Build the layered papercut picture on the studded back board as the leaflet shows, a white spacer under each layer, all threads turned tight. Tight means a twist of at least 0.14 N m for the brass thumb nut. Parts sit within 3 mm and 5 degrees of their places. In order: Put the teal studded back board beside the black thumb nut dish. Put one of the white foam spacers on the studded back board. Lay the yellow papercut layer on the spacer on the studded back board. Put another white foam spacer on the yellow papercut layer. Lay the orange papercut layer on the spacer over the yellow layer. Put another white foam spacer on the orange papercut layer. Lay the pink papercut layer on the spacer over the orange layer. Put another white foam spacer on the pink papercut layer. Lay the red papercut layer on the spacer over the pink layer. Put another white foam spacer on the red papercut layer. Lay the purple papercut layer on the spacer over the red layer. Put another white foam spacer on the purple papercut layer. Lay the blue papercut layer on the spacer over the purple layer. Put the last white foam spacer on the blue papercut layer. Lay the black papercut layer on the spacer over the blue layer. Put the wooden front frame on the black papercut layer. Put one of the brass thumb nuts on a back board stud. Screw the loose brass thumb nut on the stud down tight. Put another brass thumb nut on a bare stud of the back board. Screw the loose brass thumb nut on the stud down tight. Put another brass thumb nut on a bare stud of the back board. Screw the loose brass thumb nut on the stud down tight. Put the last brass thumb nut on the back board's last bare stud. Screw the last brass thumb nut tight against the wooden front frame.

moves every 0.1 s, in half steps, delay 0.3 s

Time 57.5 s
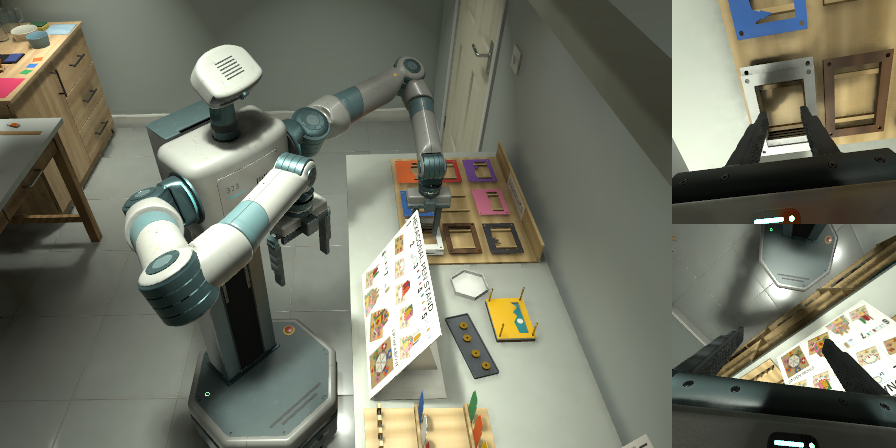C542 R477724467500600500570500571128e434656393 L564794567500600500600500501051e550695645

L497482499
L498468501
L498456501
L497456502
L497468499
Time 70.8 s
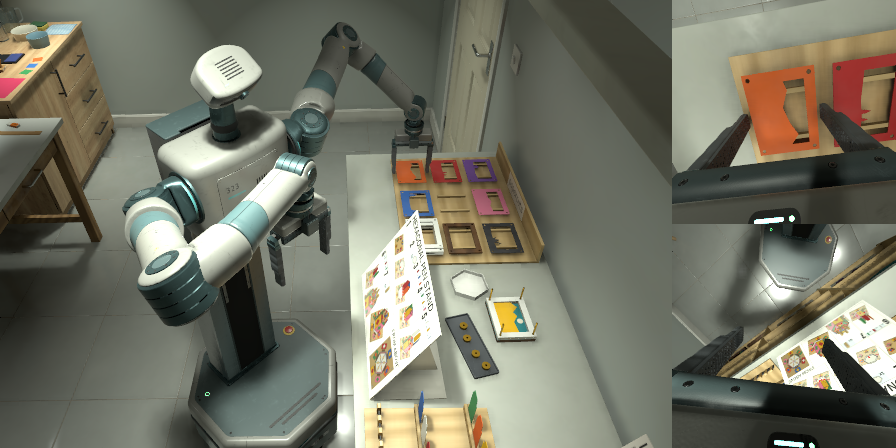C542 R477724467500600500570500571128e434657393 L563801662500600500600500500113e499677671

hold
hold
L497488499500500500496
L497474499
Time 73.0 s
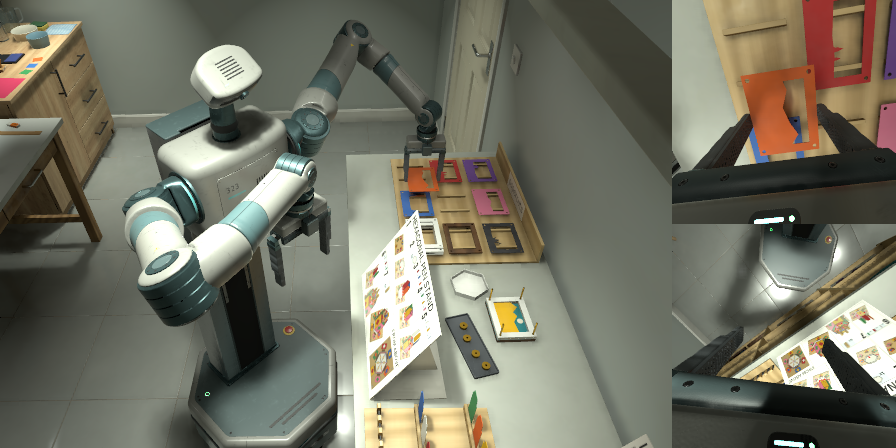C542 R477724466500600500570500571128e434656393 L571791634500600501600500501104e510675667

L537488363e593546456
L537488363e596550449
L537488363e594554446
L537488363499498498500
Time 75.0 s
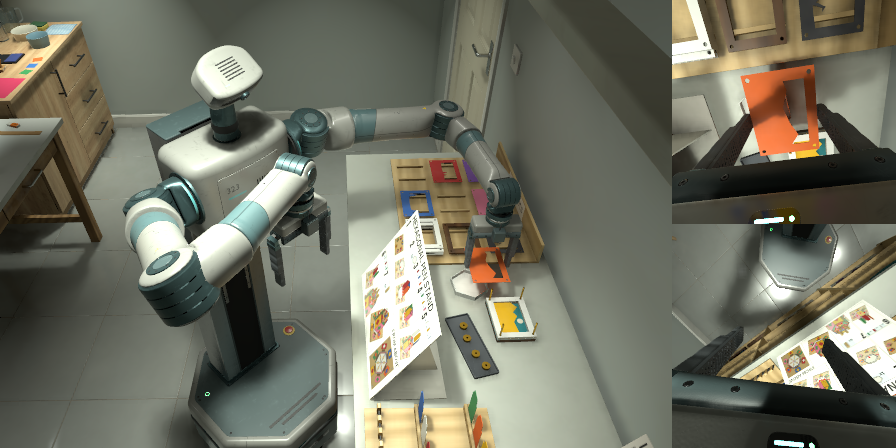C542 R477724466500600500570500571128e434656393 L605784518499600500600501501104e578711595

L534498373
L526504394
L519506420
L511504455
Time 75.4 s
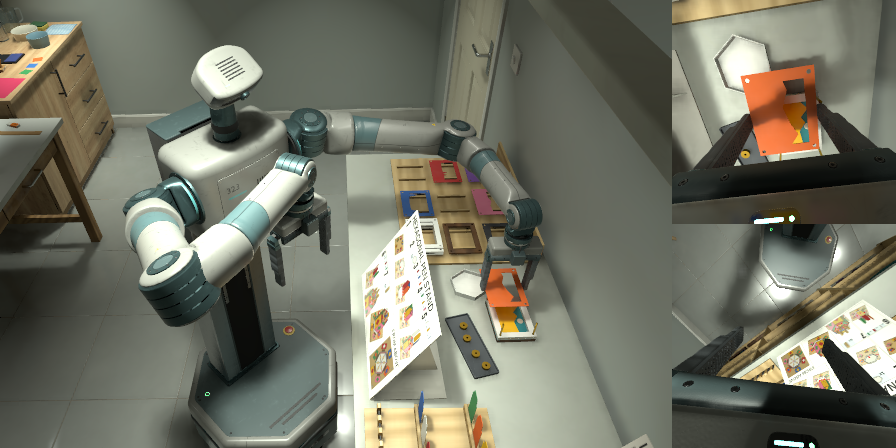C542 R477724466500600500570500571128e434656393 L611784498499600500600501502104e581713578

hold
hold
hold
hold
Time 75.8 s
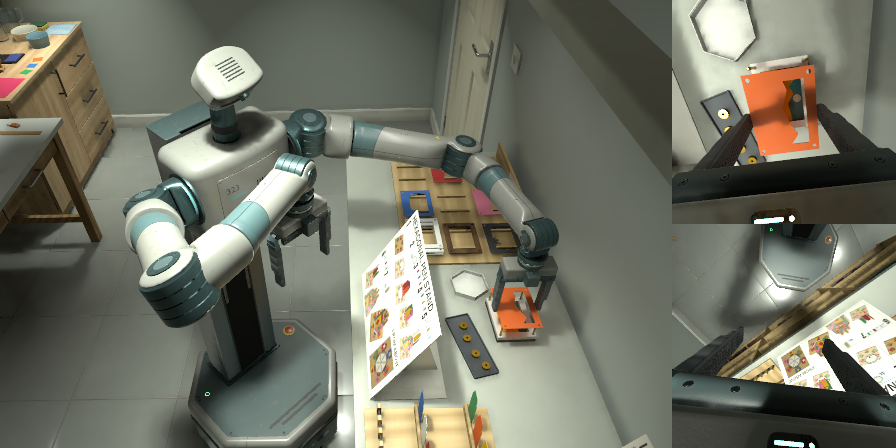C542 R477724466500600500570500571128e434656393 L615785483500600500600500502104e581714561

L497498499
L497498502
L497498507
L497498514
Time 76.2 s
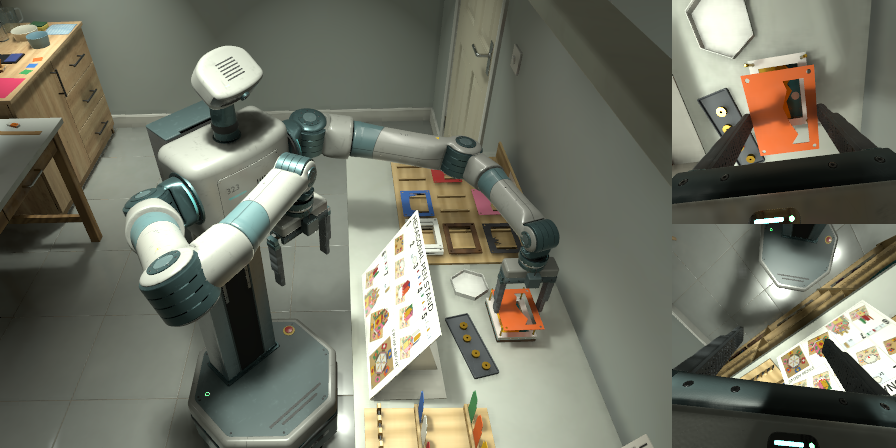C542 R477724467500600500570500571128e434656393 L616785483500600500600500502104e581714561

L498498516
L498498516
L497498514
L497498514
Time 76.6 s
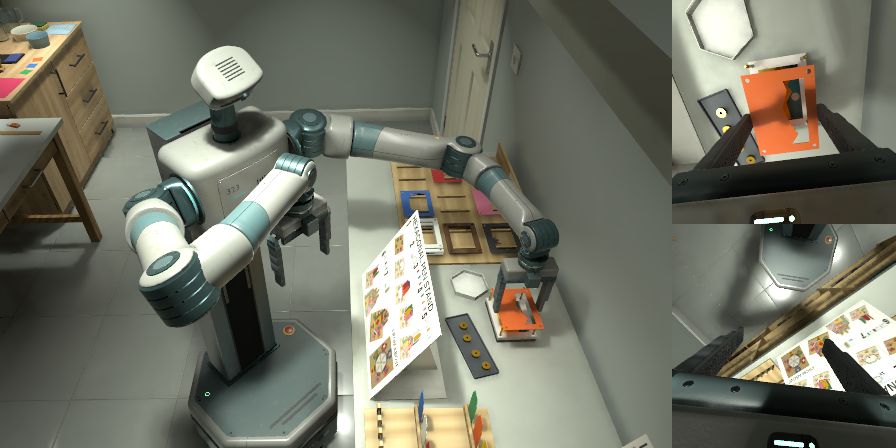C542 R477724466500600500570500571128e434656393 L616785483500600500600500502104e581714562

L496498512
L496500512
L497500509
L496502508
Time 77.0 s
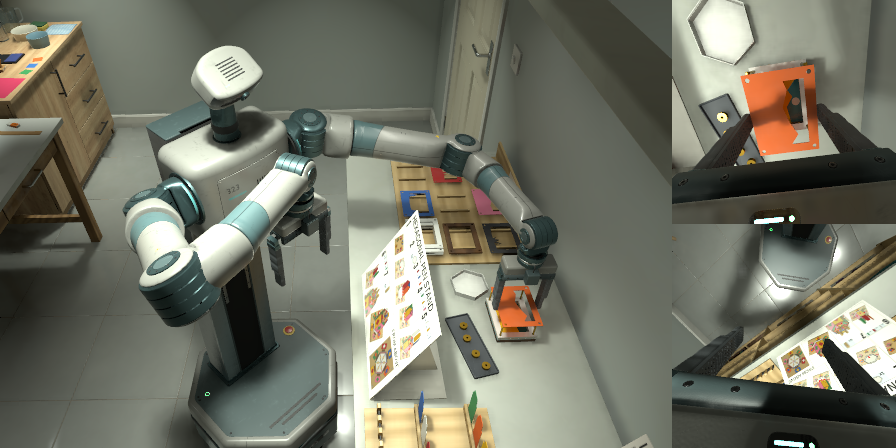C542 R477724467500600500570500571128e434656393 L616785486500600500600500502104e581714564

L496502505
L497504502
L498506501
L498508501
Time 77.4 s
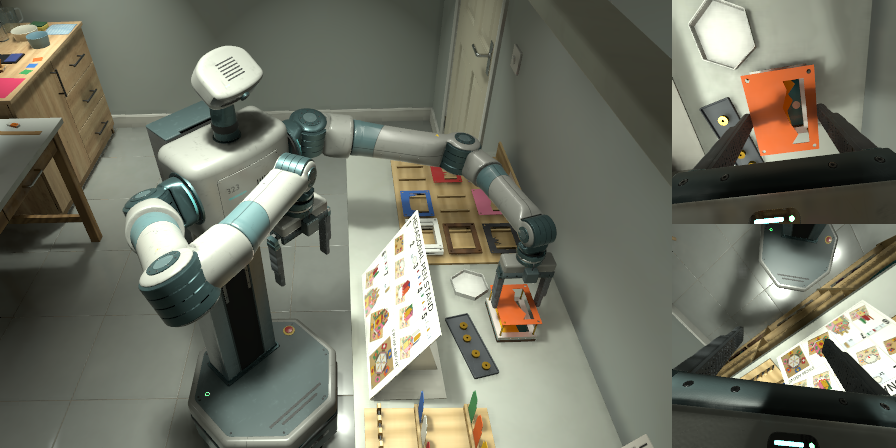C542 R477724467500600500570500571128e434656393 L616786488500600500600500502104e581714566

L497510499
L497510499
L497512499
L497512502
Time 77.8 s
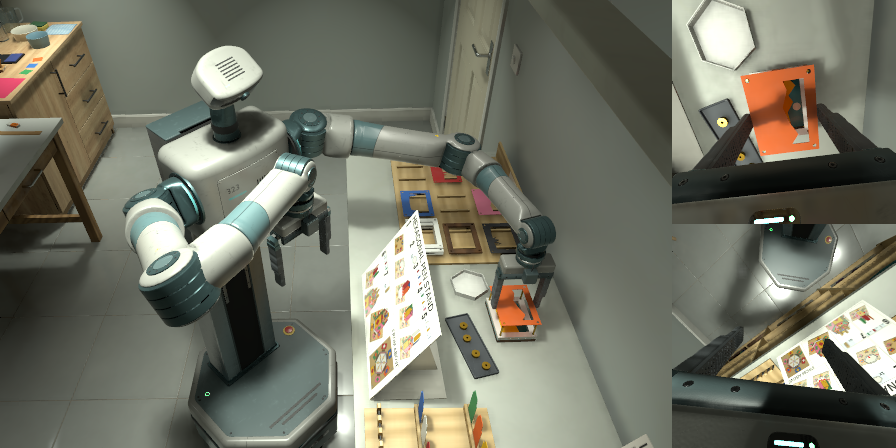C542 R477724467500600500570500571128e434656393 L616787488500600500600500502104e581715566

L497512502
L496510501
L497510499
L497510499
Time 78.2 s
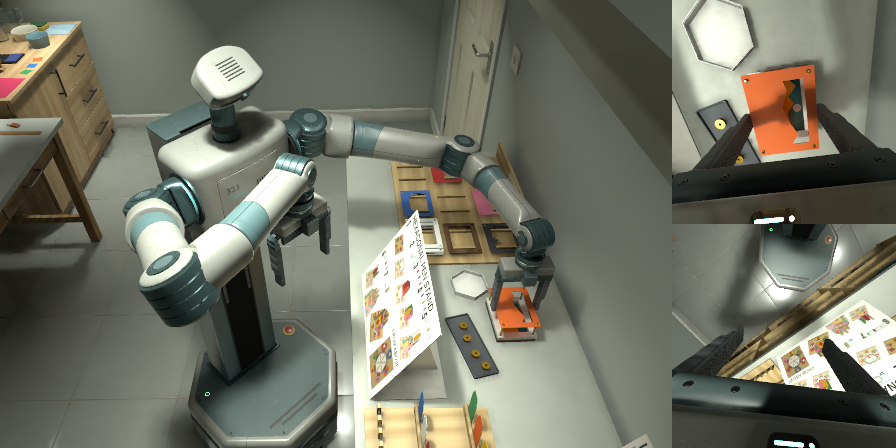C542 R477724467500600500570500571128e434656393 L616790488500600500600500502104e581716566

L497512499
L497510499
L497510499
L497510499
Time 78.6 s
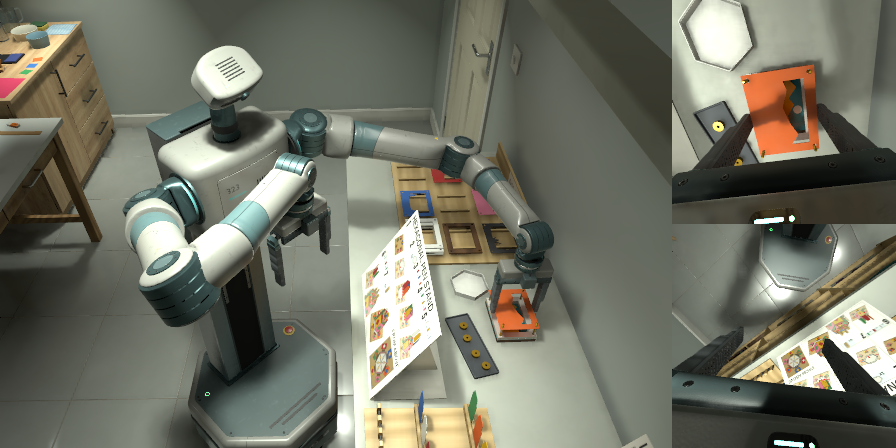C542 R477724467500600500570500571128e434656393 L616792488500600500600500502104e580717566

L496510501
L496510501
L498510501
L498512501
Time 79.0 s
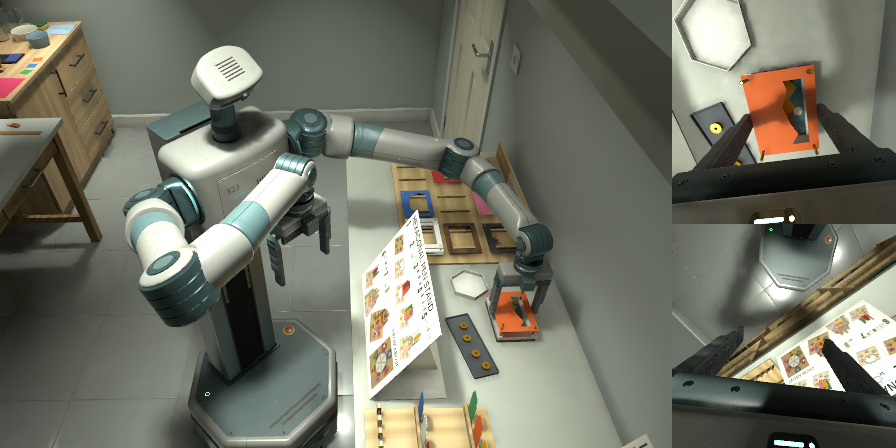C542 R477724467500600500570500571128e434656393 L616794488500600500600500502104e580718565

L498512501
L497512499
L497510499
L498508501
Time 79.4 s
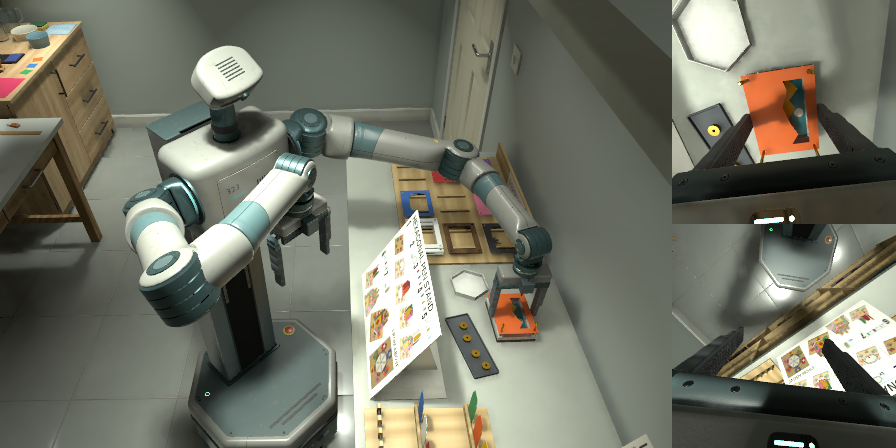C542 R477724467500600500570500571128e434656393 L616797488500600500600500502104e580719565

hold
hold
hold
L497496499502500499510
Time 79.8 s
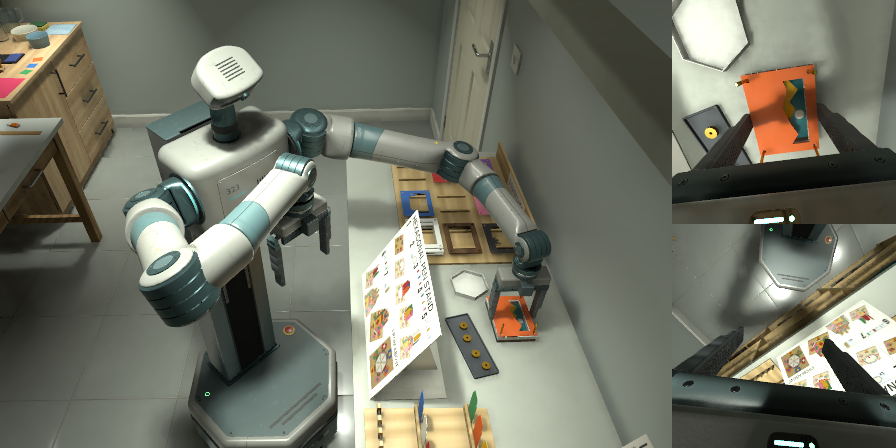C542 R477724467500600500570500571128e434656393 L616799488500600500600500502104e580720565

hold
hold
L496482501
L496460501
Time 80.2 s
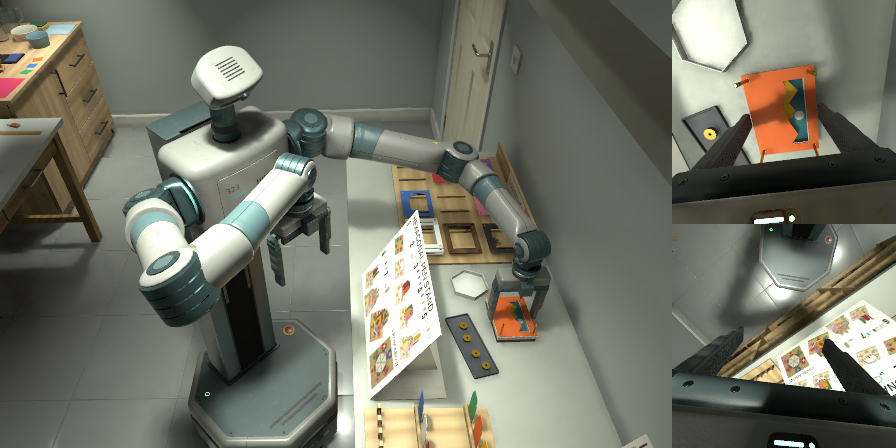C542 R477724467500600500570500571128e434656393 L616799488500600500600500502114e580720565

L495426503
L492398510500500500460e509452513
L476406537500500500460
L453436571500500500460
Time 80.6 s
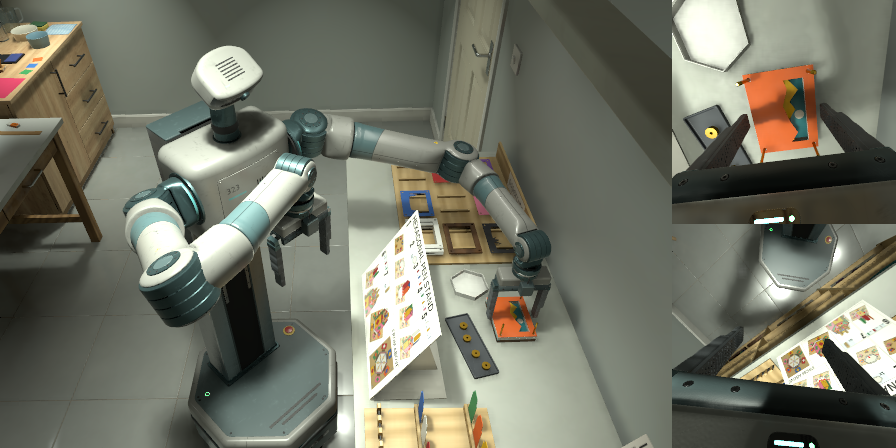C542 R477724466500600500570500571128e434656393 L616797488500600500600500502114e580719565

L435474602500500500465
L426494618
L423504623
L421506621
